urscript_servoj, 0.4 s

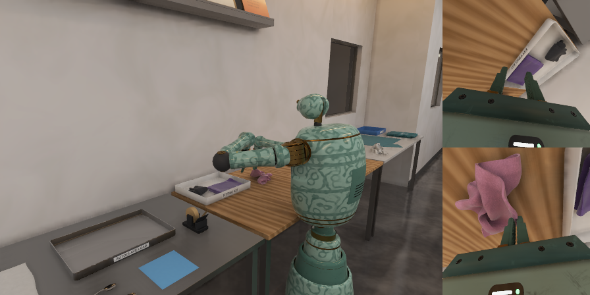R joints 71 21 -47 53 79 -107 62, 662 -265 101, 19 -3 -98, 16 99 0, 5. L joints 87 48 -74 128 101 -105 40, 461 151 229, 39 -15 -91, 88 36 32, 38. Torso joints 323. Base. Camera -553 1325 706, 68 -70 -22, -71 -70 -1
servoj([1.2368, 0.3635, -0.8215, 0.9184, 1.3820, -1.8670, 1.0841]) # right
rq_move(242) # right
servoj([1.5176, 0.8361, -1.2975, 2.2306, 1.7694, -1.8377, 0.7010]) # left
rq_move(167) # left
set_torso([0.323])
set_base([0.000, 0.000, 0.0000])

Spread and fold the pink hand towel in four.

servoj([1.2534, 0.5066, -0.7817, 1.1919, 1.5758, -2.0873, 1.2218]) # right
rq_move(239) # right
servoj([1.5192, 0.8359, -1.2978, 2.2312, 1.7707, -1.8392, 0.7026]) # left
set_base([0.000, 0.000, -0.0002])
